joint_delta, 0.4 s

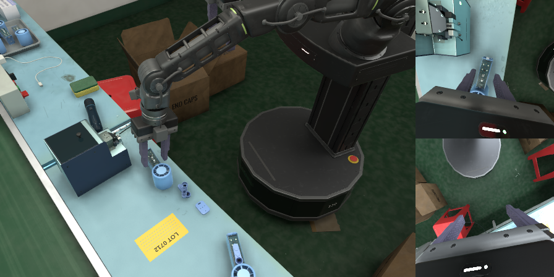R joints -49 33 -20 96 -7 64 35, 461 28 279, 0 0 -100, 0 100 0, 110. L joints -8 81 -26 36 2 57 102, 728 185 42, 14 6 -99, -98 -15 -15, 48. Torso joints 519. Camera 808 761 746, -26 -62 -74, -92 38 0

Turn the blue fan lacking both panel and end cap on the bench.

L517536501451501508500500
